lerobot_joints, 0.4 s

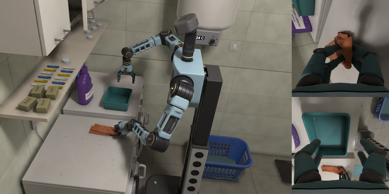R joints 92 74 -110 103 -94 72 29, 438 -376 1051, 0 0 -100, -100 0 0, 94, tips 19 -55 131, 19 55 131, -19 55 131, -19 -55 131. L joints 20 32 -72 94 -5 -29 46, 435 1 889, 57 -50 -65, -48 43 -76, 4, tips 19 21 129, 19 1 127, -19 6 128, -19 26 130. Torso joints 886. Base. Camera 187 1386 2106, 5 -83 -56, -99 -9 6
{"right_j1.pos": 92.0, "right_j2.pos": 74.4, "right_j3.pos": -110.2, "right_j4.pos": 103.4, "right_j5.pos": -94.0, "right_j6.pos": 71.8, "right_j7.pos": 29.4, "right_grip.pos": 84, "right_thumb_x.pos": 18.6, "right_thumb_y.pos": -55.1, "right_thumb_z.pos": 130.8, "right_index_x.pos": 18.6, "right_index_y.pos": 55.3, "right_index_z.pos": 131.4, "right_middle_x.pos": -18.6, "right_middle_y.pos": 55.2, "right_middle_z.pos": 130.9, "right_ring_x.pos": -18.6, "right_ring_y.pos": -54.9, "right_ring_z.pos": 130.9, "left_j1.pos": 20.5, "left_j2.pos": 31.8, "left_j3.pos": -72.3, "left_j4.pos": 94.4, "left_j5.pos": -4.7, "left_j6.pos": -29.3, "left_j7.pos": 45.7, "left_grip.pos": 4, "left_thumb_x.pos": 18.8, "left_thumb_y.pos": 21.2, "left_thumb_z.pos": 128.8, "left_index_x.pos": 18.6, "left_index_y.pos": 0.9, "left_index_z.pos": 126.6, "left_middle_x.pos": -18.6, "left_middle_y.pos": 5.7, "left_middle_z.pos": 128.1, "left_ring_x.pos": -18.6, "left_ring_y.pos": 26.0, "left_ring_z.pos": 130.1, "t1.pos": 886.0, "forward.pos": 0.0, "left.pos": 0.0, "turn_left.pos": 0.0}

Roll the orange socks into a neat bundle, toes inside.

{"right_j1.pos": 92.0, "right_j2.pos": 74.3, "right_j3.pos": -110.2, "right_j4.pos": 103.3, "right_j5.pos": -94.0, "right_j6.pos": 71.8, "right_j7.pos": 29.4, "right_grip.pos": 85, "right_thumb_x.pos": 18.6, "right_thumb_y.pos": -55.3, "right_thumb_z.pos": 130.8, "right_index_x.pos": 18.6, "right_index_y.pos": 55.7, "right_index_z.pos": 131.3, "right_middle_x.pos": -18.6, "right_middle_y.pos": 55.6, "right_middle_z.pos": 130.8, "right_ring_x.pos": -18.6, "right_ring_y.pos": -55.3, "right_ring_z.pos": 130.9, "left_j1.pos": 19.3, "left_j2.pos": 32.2, "left_j3.pos": -71.8, "left_j4.pos": 94.1, "left_j5.pos": -5.9, "left_j6.pos": -28.3, "left_j7.pos": 46.2, "left_grip.pos": 0, "left_thumb_x.pos": 18.7, "left_thumb_y.pos": -1.5, "left_thumb_z.pos": 119.1, "left_index_x.pos": 18.6, "left_index_y.pos": 27.6, "left_index_z.pos": 104.9, "left_middle_x.pos": -18.6, "left_middle_y.pos": 35.2, "left_middle_z.pos": 101.5, "left_ring_x.pos": -18.6, "left_ring_y.pos": -13.9, "left_ring_z.pos": 110.0, "t1.pos": 886.0, "forward.pos": -0.1, "left.pos": 0.0, "turn_left.pos": 0.0}
